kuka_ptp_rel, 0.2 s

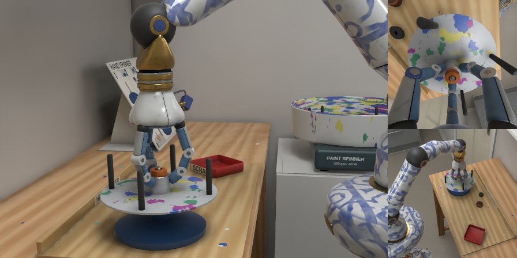R joints -3 32 19 89 -11 62 -97, 542 141 109, -1 1 -100, -51 86 1, 30, tips 0 -23 145, 20 11 145, -21 12 145. Torso joints 514. Camera 436 918 351, 6 -98 -20, -100 -5 -2

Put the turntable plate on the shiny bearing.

PTP_REL {A1 -0.09, A2 0.83, A3 -0.17, A4 0.70, A5 -0.32, A6 -1.47, A7 0.20}
GRIP(14.9)
